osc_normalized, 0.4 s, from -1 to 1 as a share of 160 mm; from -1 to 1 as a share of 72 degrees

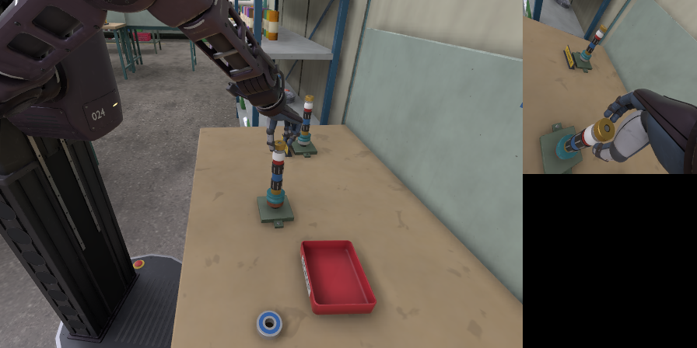R 513 48 214, 0 0 -100, 64 77 0, 40, tips 12 13 104, 20 65 105, 6 66 106, -9 34 53, -18 33 48. Camera 521 -537 506, -7 83 -55, 99 11 3

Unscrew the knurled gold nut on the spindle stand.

[-0.003, -0.005, -0.005, 0.002, -0.004, -0.405, 0.02, 0.000, 0.000, 0.000, 0.000, 0.000, 0.000, 0.000, 0.000, 0.000, 0.000, -0.005, 0.007, -0.002, -0.001, 0.006]
